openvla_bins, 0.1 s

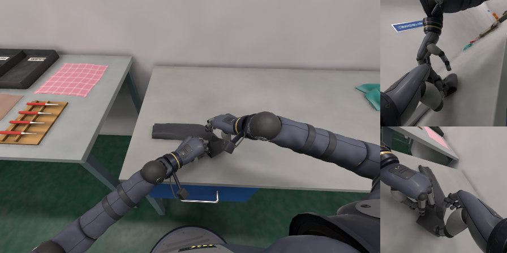R 98 43 611, -6 55 83, -62 -68 40, 60, tips 15 9 124, 21 84 126, 4 85 126, -12 85 122, -27 87 109. L 64 92 621, 52 13 84, -58 78 24, 0, tips 21 -44 80, 18 -47 124, 6 -43 74, -10 -40 66, -22 -38 60. Base. Head -12 52. Camera 1374, 0 -62 -79

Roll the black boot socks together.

129 130 128 132 125 130 160 128 128 128 128 128 128 128 128 128 128 128 128 128 128 128 128 128 128 128 128 128 0 128 128 128 128 128 128 128 128 128 128 128 128 128 128 128 128 128 128 128 128
